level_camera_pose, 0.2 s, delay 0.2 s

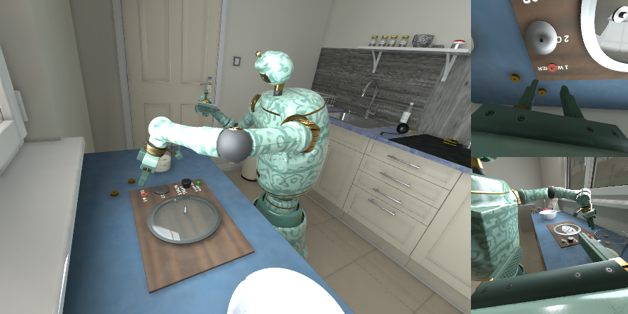R -107 294 1148, 25 10 -96, -96 -14 -26, 110. L -287 442 686, -36 93 -1, 15 4 -99, 44. Base. Camera 526, 5 42 91, 99 -12 0
R473573537525510404404486474110 L428611421464593499515504401044 B500500500

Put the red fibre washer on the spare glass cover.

L428612421464593498508501400044
